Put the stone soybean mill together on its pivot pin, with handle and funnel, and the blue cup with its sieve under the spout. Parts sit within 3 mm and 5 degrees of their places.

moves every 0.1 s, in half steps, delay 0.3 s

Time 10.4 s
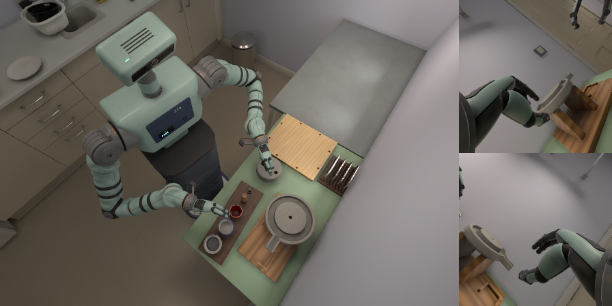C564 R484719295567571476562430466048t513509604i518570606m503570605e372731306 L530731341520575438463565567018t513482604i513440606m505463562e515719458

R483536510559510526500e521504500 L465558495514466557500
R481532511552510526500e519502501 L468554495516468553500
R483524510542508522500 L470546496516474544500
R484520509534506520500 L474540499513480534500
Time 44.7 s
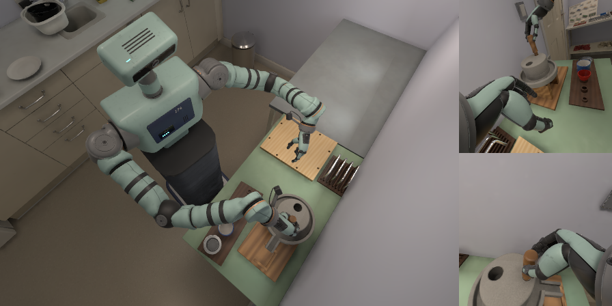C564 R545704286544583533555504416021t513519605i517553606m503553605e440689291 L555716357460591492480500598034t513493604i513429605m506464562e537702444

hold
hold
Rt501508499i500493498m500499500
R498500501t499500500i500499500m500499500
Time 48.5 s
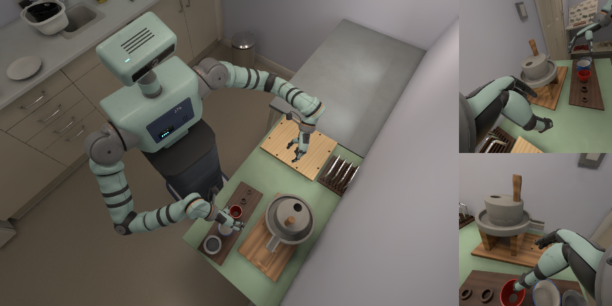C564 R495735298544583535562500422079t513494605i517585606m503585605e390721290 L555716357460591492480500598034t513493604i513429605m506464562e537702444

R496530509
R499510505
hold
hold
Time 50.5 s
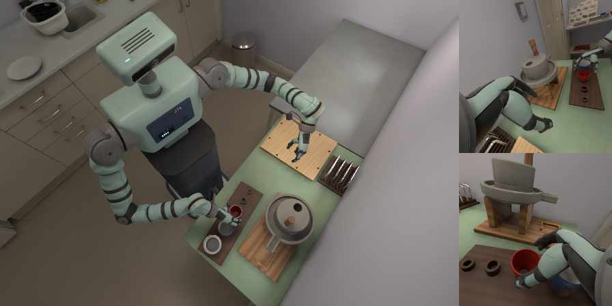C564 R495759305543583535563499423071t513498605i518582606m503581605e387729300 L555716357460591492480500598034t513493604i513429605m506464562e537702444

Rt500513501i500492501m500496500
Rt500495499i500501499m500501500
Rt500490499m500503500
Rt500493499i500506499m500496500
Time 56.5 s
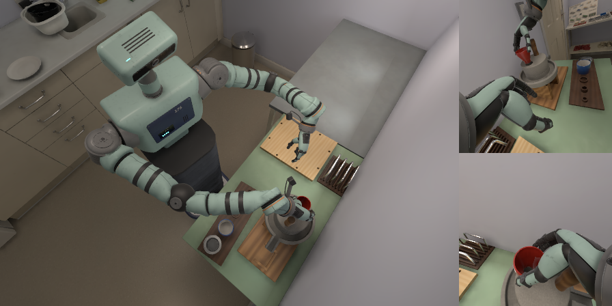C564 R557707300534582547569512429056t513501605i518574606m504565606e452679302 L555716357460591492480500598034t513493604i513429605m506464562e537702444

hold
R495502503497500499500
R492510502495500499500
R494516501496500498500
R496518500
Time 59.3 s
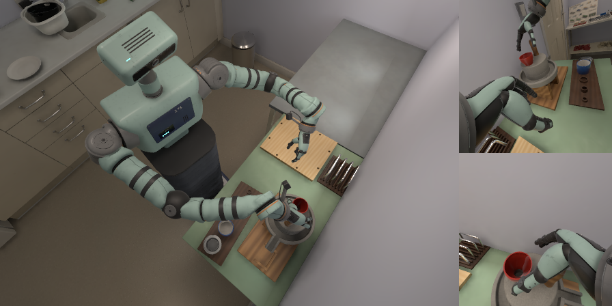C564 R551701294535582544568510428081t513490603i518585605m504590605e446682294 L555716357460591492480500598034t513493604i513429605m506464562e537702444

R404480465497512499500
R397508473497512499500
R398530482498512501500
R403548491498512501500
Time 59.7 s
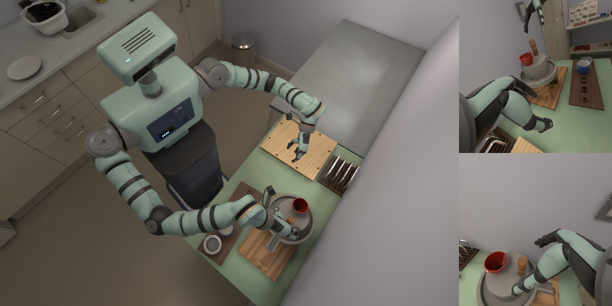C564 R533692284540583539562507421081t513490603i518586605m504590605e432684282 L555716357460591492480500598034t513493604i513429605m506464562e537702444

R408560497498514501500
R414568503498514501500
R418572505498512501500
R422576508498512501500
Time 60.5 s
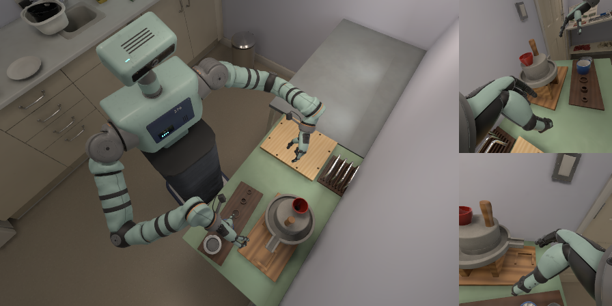C564 R496719282548584526544503410081t513490603i518586605m504590605e395707278 L555716357460591492480500598034t513493604i513429605m506464562e537702444

R444586516498510501500
R454584517497508499500e446530535
R467572514
R483554510500502500500
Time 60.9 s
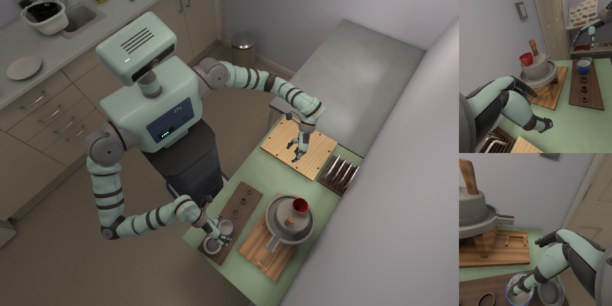C564 R483738285550585520536501407081t513490603i518586605m504590605e380718287 L555716357460591492480500598034t513493604i513429605m506464562e537702444

R493536508
R498516504
hold
hold
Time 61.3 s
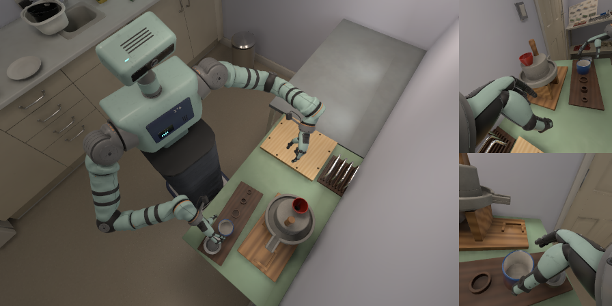C564 R478750287550584518534500406081t513490603i518586605m504590605e374721291 L555716357460591492480500598034t513493604i513429605m506464562e537702444

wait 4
R500498500
hold
hold
hold
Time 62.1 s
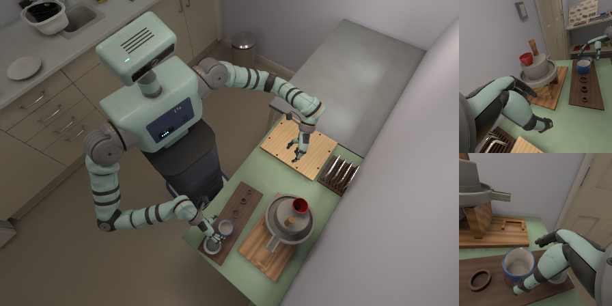C564 R478752288550585518534500406081t513490603i518587605m504590605e374722292 L555716357460591492480500598034t513493604i513429605m506464562e537702444

R500500500t500503501i500500501m500499500
R508512502500502500500i500499500m500496500
R515526505t500503501
R516528507
R516526507
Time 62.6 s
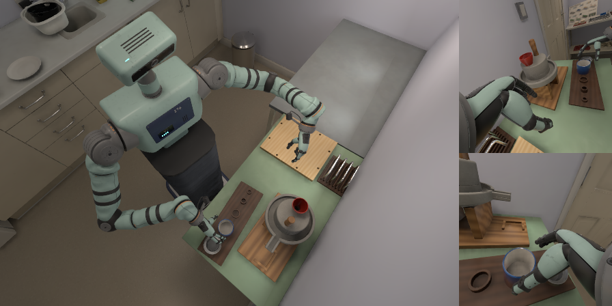C564 R480753288550585518533500406081t513492604i518586605m504588605e375722293 L555716357460591492480500598034t513493604i513429605m506464562e537702444

R513524506
R510520506e515504503
R506510503
hold
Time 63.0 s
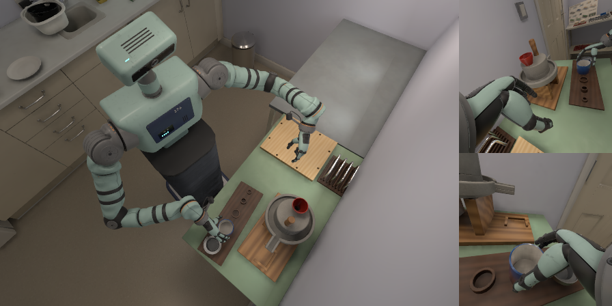C564 R483759289550585518533500406081t513493604i518586605m504586605e378725295 L555716357460591492480500598034t513493604i513429605m506464562e537702444

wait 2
Rt500506500i500494500m500494500
hold
Ri500495500m500494500
Rt499504500i500501500m500495500
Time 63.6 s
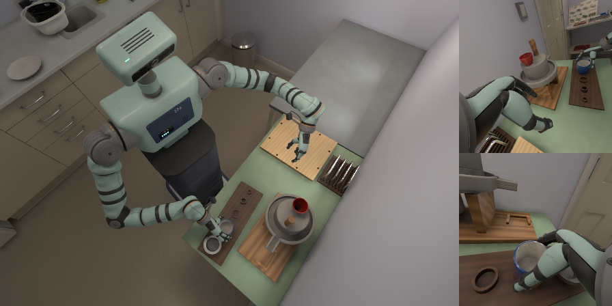C564 R485761290550585517533500406080t513493604i518586605m504586605e380725295 L555716357460591492480500598034t513493604i513429605m506464562e537702444

Rt499505500m500494500
Rt500506500m499500500
Ri500495500m500498500
Rt500510501i500491501m500496500
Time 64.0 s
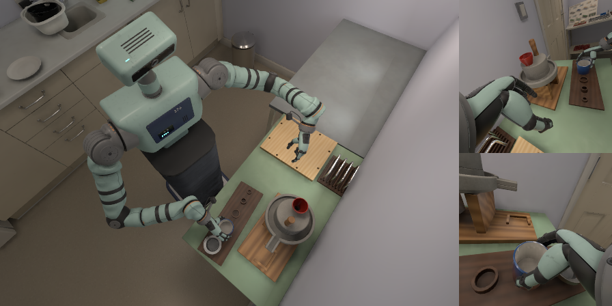C564 R485761290550585517533500406068t513500604i518582605m504579605e380725295 L555716357460591492480500598034t513493604i513429605m506464562e537702444

Rt500514501i500489501m500493500
Ri500492501
Rt501515500i500491501m500493500
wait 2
R497482499
R502466496
R520456486
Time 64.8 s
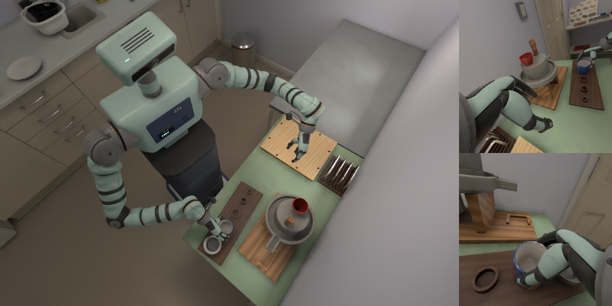C564 R485761290550585517533500406064t513502605i518578606m503578605e380725295 L555716357460591492480500598034t513493604i513429605m506464562e537702444

R540452473
R559462462500502500500e561478474
R570472453e573474475
R575484450500502500500e577474482
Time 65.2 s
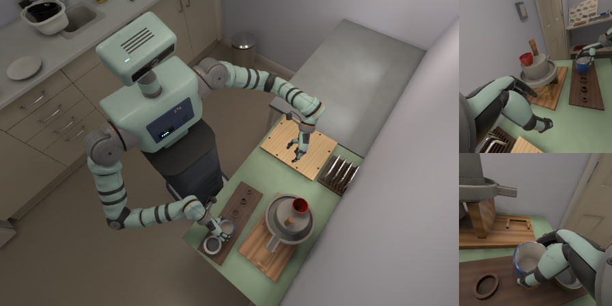C564 R488755287550585518533500406064t513502605i518578606m503578605e385723293 L555716357460591492480500598034t513493604i513429605m506464562e537702444

R576496448e576474489
R576506448499502498500e578472495
R573512450e579472501
R564514454499502498500e574472504
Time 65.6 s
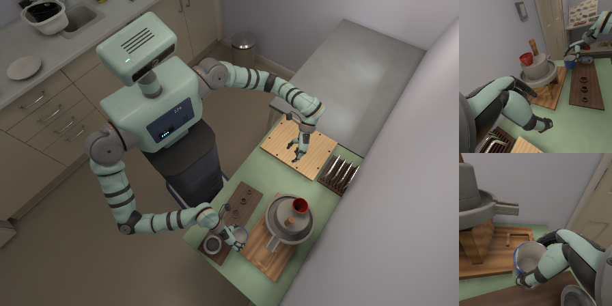C564 R504751277550585517532501405064t513502605i518578606m503578605e402718288 L555717357460591492480500598034t513493604i513429605m506464562e537702444

R554514462e567472508
R539510471497502499500
R525504479
R510500490
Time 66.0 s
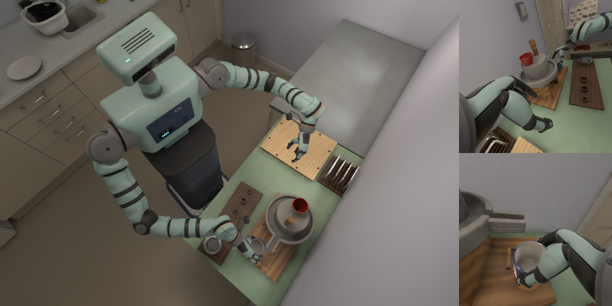C564 R520754266550585517531501405064t513502605i518578606m503578605e418711289 L555717357460591492480500598034t513493604i513429605m506464562e537702444

R501498497
Rt500515500i499492500m501493500
hold
hold
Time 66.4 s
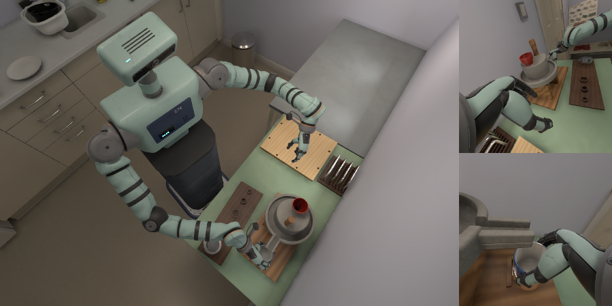C564 R525756263551585516530500405064t513502605i518578606m503578605e422709290 L555716357460591492480500598034t513493604i513429605m506464562e537702444

R497504502
R497510502
R498512501501500502500
R498510501
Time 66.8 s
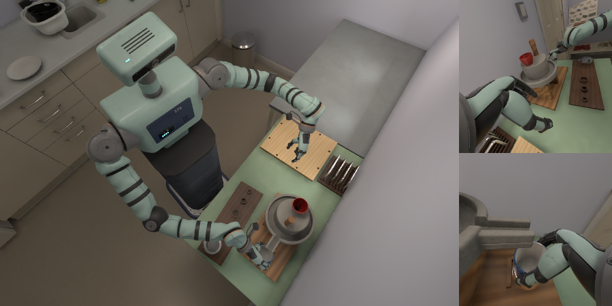C564 R525756263551585516530500405064t513502605i518578605m504578605e422709290 L555716357460591492480500598034t513493604i513429605m506464562e537702444

R496504500
hold
hold
R498498501t500511500i499494501m500495500
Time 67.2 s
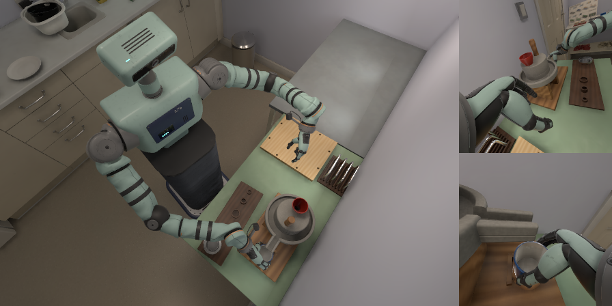C564 R525759263550585516530500405064t513502605i518578605m504578605e423710292 L555716357460591492480500598034t513493604i513429605m506464562e537702444

R498500501t500504500i500498500m500498500
Rt500499500i500501500m500501500
Rt500499500i500501500
Rt500499500i500502500m500502500
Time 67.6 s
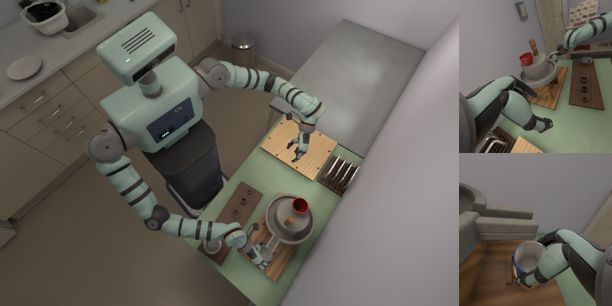C564 R525759263550585516530500405064t513502605i518578605m504578605e424710292 L555716357460591492480500598034t513493604i513429605m506464562e537702444

Rt500498500i500502500m500503500
Rt500494500i500506500m500506500
R496496500t500491499i500509499m500509500
R496494500
R492486498t500496499
R484474496m500501500
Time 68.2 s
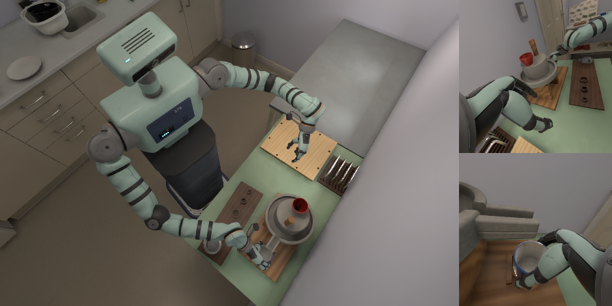C564 R525760263550585516530500405073t513497605i518583605m504583605e424710292 L555716357460591492480500598034t513493604i513429605m506464562e537702444

R474464494
R465456495
R448452497500502500500e446502471
R427454505502504499500e427508473
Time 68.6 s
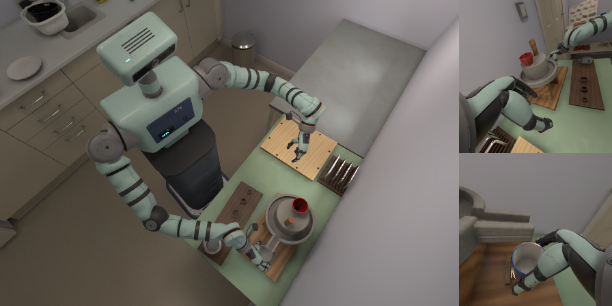C564 R523756262550585516530500405081t513490603i518590604m504590605e420710289 L555716357460591492480500598034t513493604i513429605m506464562e537702444

R411462509502506499500e416514481
R405470511500506500500e413514489
R402480514500508500500e412514495
R401490517500508500500
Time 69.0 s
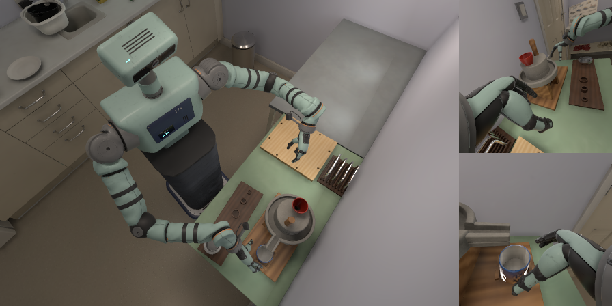C564 R511747262551585515528500404081t513490603i518590604m504590605e404712284 L555716357460591492480500598034t513493604i513429605m506464562e537702444

R401498517500508500500
R401506517500508500500
R401516517502508499500
R406526517503508501500e413502522
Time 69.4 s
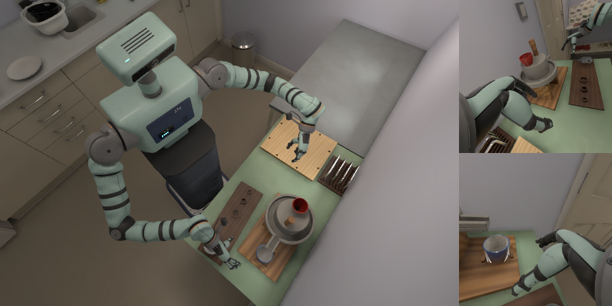C564 R492743265552585512523500403081t513490603i518590604m504590605e389715284 L555716357460591492480500598034t513493604i513429605m506464562e537702444

R420540518501508502500e428502523
R441552518500506500500e447508528
R467552514500504500500e471512526
R491542508
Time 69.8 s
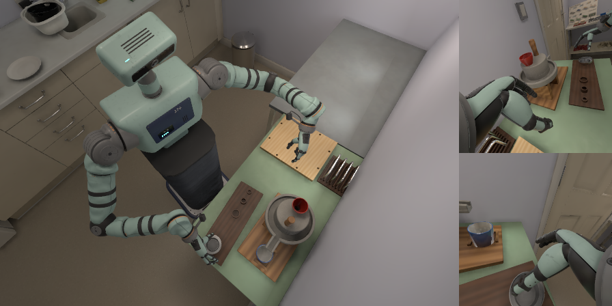C564 R469748269553584508516500401081t513490603i518590604m504590605e366717289 L555716357460591492480500598034t513493604i513429605m506464562e537702444

R502526503
R502510503
hold
hold
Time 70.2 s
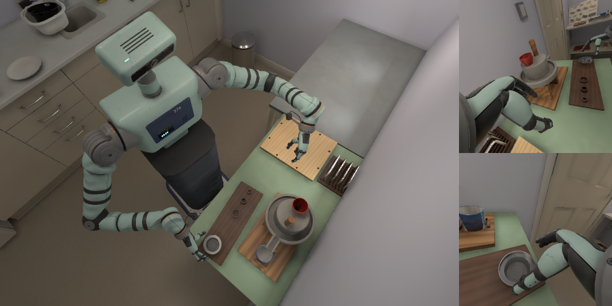C564 R464758271553584507513500401081t513490603i518590604m504590605e362719294 L555716357460591492480500598034t513493604i513429605m506464562e537702444

hold
hold
R509510500
R517524502
R518526504
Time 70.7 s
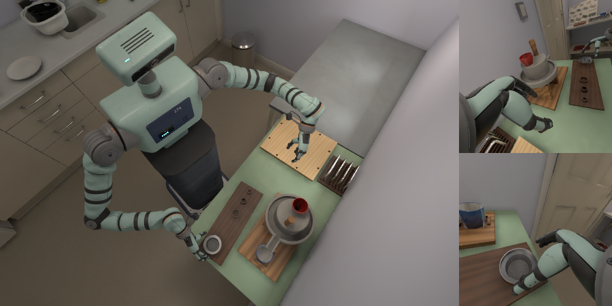C564 R464759271553585507513500401081t513490603i518590604m504590605e362719294 L555716357460591492480500598034t513493604i513429605m506464562e537702444

R515522503
R513518502
R508516502
R504508502
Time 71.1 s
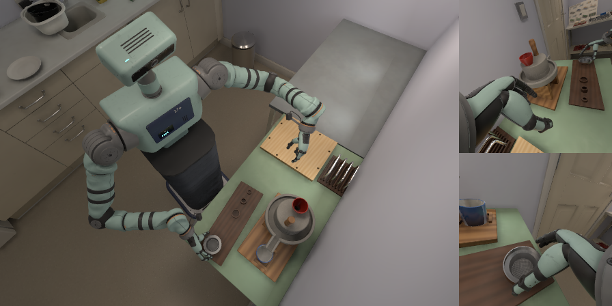C564 R467764272553585507513500401081t513490603i518590604m504590605e367722295 L555716357460591492480500598034t513493604i513429605m506464562e537702444

hold
hold
Rt500502501i500497501m500497500
Rt500504501i500495501m500495500
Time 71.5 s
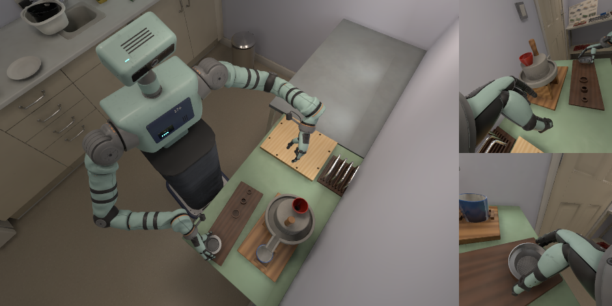C564 R469767272553585507513500401081t513490603i518590604m504590605e368724296 L555716357460591492480500598034t513493604i513429605m506464562e537702444

Rt500505501m500495500
Rt500505501i500494500m500495500
Ri500494500m500495500
Rt500498500i500498500m499500500
Rt500503501i500498501m500499500
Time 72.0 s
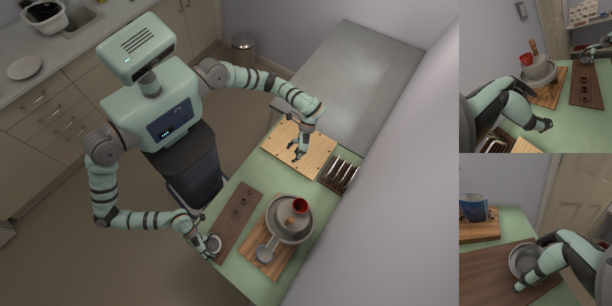C564 R469767272553585507513500401078t513493604i518583605m504585605e368724296 L555716357460591492480500598034t513493604i513429605m506464562e537702444

Rt500509502i500496501m500499500
Rm500498500
Rt500508502i499494501m500496500
Ri499493501m500495500
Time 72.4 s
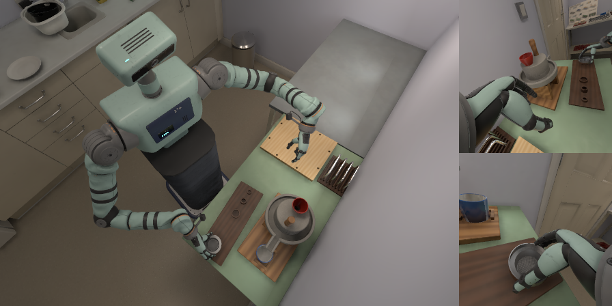C564 R469767272553585507513500401077t513494604i518582605m503584605e368724296 L555716357460591492480500598034t513493604i513429605m506464562e537702444

hold
hold
R500482500
R502464499e503490485
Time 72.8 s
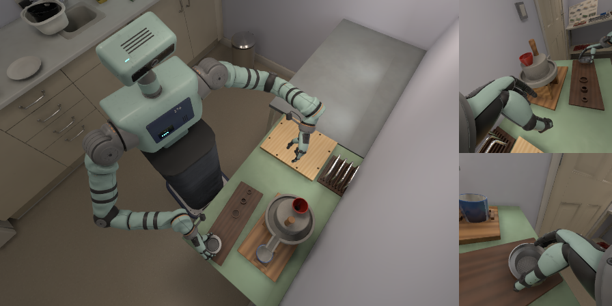C564 R469767272553585507513500401075t513494605i518581605m503582605e368724296 L555716357460591492480500598034t513493604i513429605m506464562e537702444

R513448495e515486478
R531438489500498500500
R554436485500496500500
R570442481500496500500
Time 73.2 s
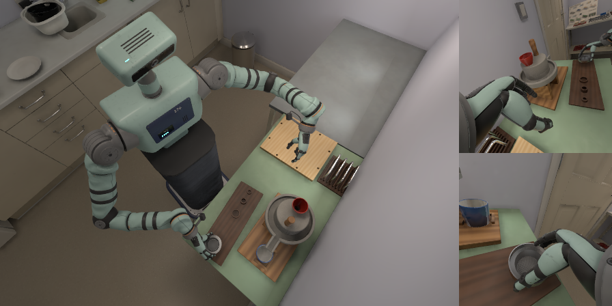C564 R471761271553585507513500401075t513494605i518581605m503582605e369722293 L555716357460591492480500598034t513493604i513429605m506464562e537702444

R580454480500496500500
R588464480500496500500e588480477
R589474482500494500500e590476481
R591482485e591478490
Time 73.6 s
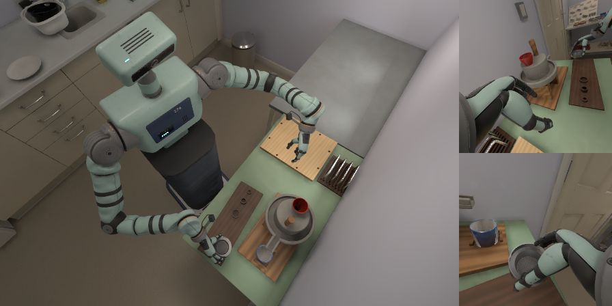C564 R483750268553585508516500401075t512494605i518581605m503582605e379720289 L555716357460591492480500598034t513493604i513429605m506464562e537702444

R592492487499496498500
R591500490497496499500
R582506495497496499500
R570508497
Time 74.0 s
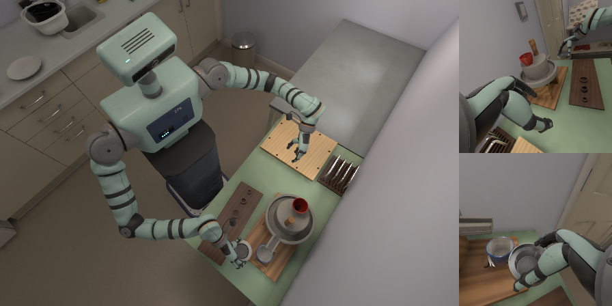C564 R506746264552585511520501402075t513494605i518581605m503582605e404715286 L555716357460591492480500598034t513493604i513429605m506464562e537702444

R552504498
R534500499
R516498500
hold
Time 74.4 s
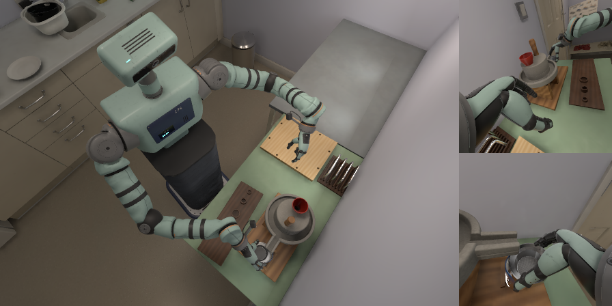C564 R523748263551585511522500402075t513494605i518581605m503582605e420710289 L555717357460591492480500598034t513493604i513429605m506464562e537702444

hold
hold
R497496499
hold
hold
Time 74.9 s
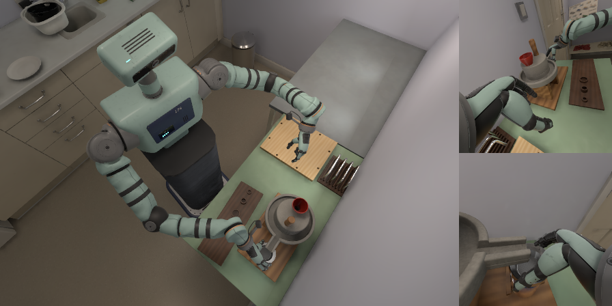C564 R525748262552585511522499402075t513494605i518581605m503582605e423709290 L555716357460591492480500598034t513493604i513429605m506464562e537702444

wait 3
R496496500
hold
hold
R494504501502498499500
R494512501
R496514500502500499500
R496514500
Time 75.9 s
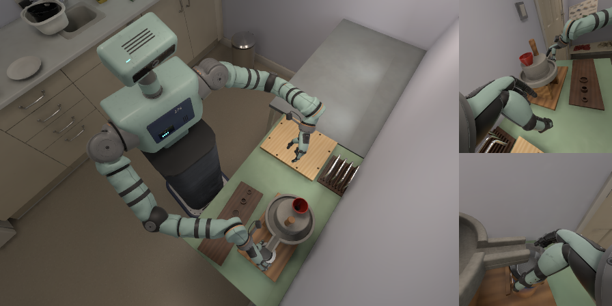C564 R525748262552585512522500402075t513494605i518581605m503582605e422709290 L555716357460591492480500598034t513493604i513429605m506464562e537702444

R496514500
R498512501
R498506501
R496500500
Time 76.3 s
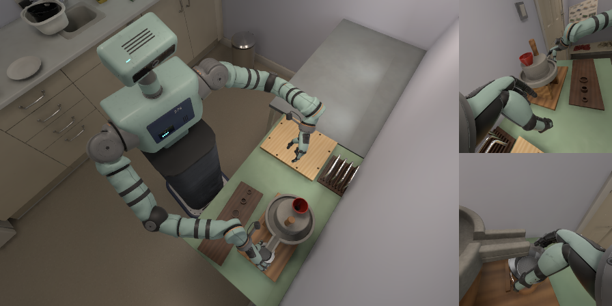C564 R524752262552584512522500403075t513494605i518581605m503582605e422710291 L555716357460591492480500598034t513493604i513429605m506464562e537702444

Rt499508502i501495501
hold
Rt499506501i500496500m500498500
Rt500502500i499498500m500499500
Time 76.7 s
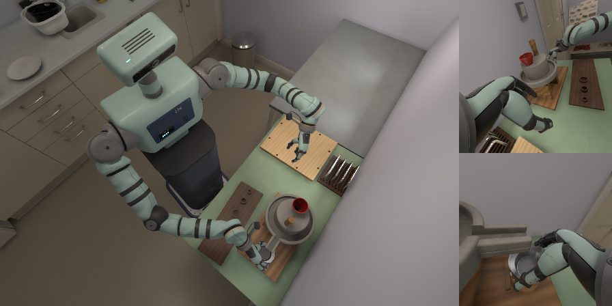C564 R524754263552584512522500403075t513494605i518581606m503582605e422711291 L555716357460591492480500598034t513493604i513429605m506464562e537702444

R497498499t501499500i499500500m500501500
Rt501499500i499501500m500501500
Rt500498500i500502500m500502500
Rt500498499i500503500m500503500
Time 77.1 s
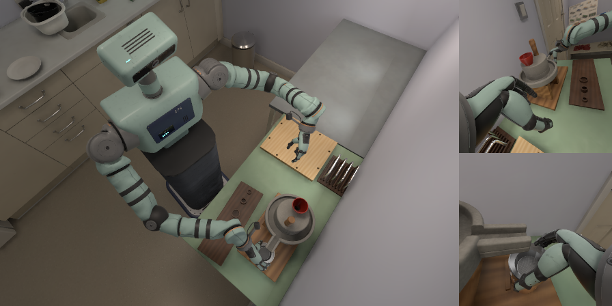C564 R524754262552584512522500402076t512493604i518582605m503583605e422711291 L555716357460591492480500598034t513493604i513429605m506464562e537702444

Ri500504500m500504500
Ri500505499m500505500
Rt500499500
Rt500499500
hold
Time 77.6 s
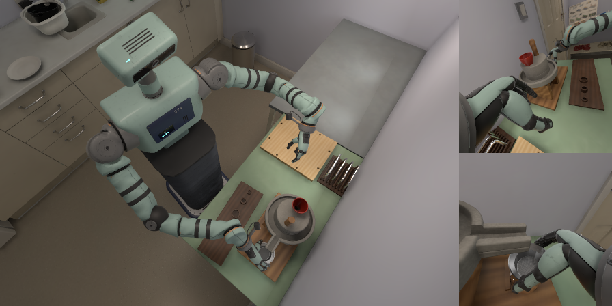C564 R524754262552584512522500402081t513491604i518586605m503586605e422711291 L555716357460591492480500598034t513493604i513429605m506464562e537702444

hold
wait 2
R496492500
R487482498e491492489
R477470497
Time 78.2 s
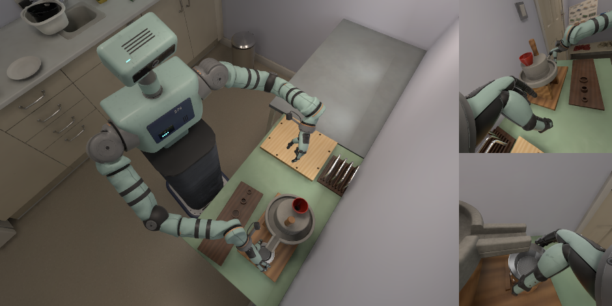C564 R524754262552584512522500402081t513490603i518587605m503589605e422711291 L555716357460591492480500598034t513493604i513429605m506464562e537702444

R464460497
R449458499501498502500
R430458503499496503500
R418460505499494503500
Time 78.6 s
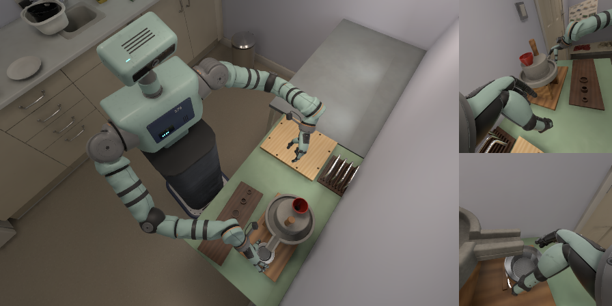C564 R520748262552584512522500402081t513490603i518587605m503589605e417710288 L555716357460591492480500598034t513493604i513429605m506464562e537702444

R412462507499494503500
R410464508500494504500e420494477
R420470509500494504500e428488479
R431474507499496503500
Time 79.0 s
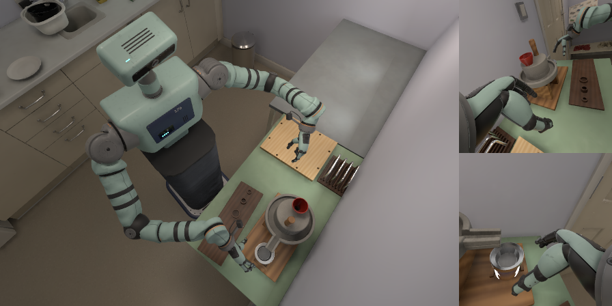C564 R504740263550585513525500403081t513490603i518587605m503590605e401712283 L555716357460591492480500598034t513493604i513429605m506464562e537702444

R447478505
R463484503501498502500
R480492502
hold
